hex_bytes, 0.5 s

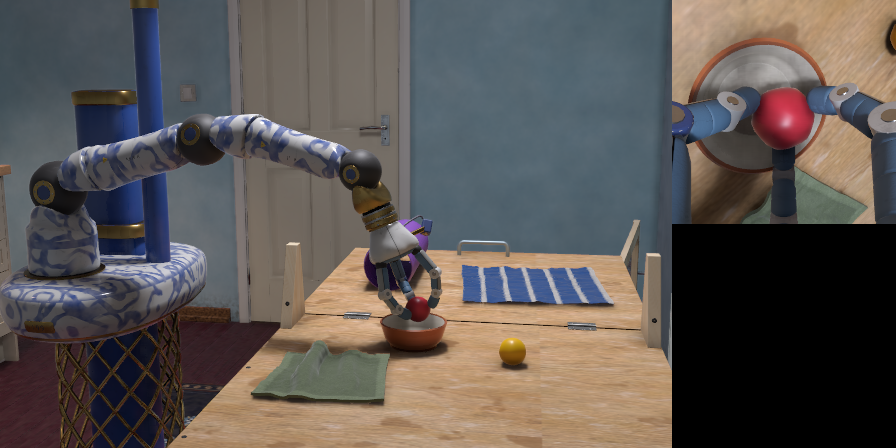R 133 413 1443, 38 91 -16, 10 -21 -97, 37, tips 0 -26 146, 23 13 146, -24 14 146. Camera 484, 0 18 98, 100 2 0

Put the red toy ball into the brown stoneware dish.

7B47D197A800800800D6F800800800800800800800800800
